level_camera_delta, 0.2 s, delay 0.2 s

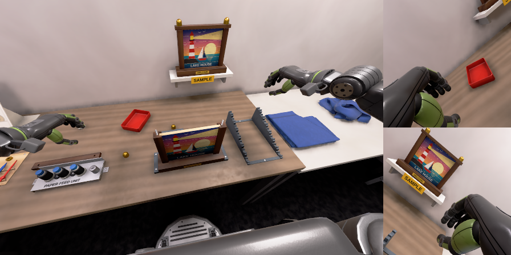R 318 276 462, -18 87 47, -30 -50 81, 20, tips 15 29 125, 21 65 126, 4 65 126, -12 65 122, -28 66 109. L -421 361 299, 4 93 35, -1 35 -93, 46, tips 15 -16 124, 21 -77 126, 4 -78 125, -12 -78 122, -28 -80 109. Base. Camera 553, 0 74 67, 100 0 0

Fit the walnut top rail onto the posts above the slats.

R500500500500500500499t500500500i500500500m500500500r500500500l500500500 L416539488489493497499t500500500i501500500m500500500r500500500l500500500 B500500500
